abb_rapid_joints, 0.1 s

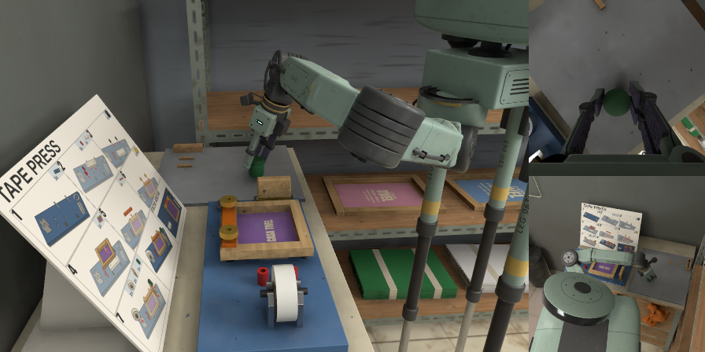R joints -37 108 73 131 81 74 -46, 561 -260 914, 23 -31 -92, -80 -60 0, 40. Torso joints 585. Base. Camera 864 662 1311, -31 -86 -42, -94 34 0
MoveAbsJ [-36.9,108.0,73.0,131.1,81.3,74.3,-46.0], vmax, fine, tool0;
g_MoveTo 39.9;
Set_torso [585.0];
Set_base [0.0,0.0,0.0];

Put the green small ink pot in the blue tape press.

MoveAbsJ [-40.5,107.9,70.2,129.3,78.6,76.2,-42.6], vmax, fine, tool0;
g_MoveTo 29.2;
Set_base [-0.1,0.0,0.0];
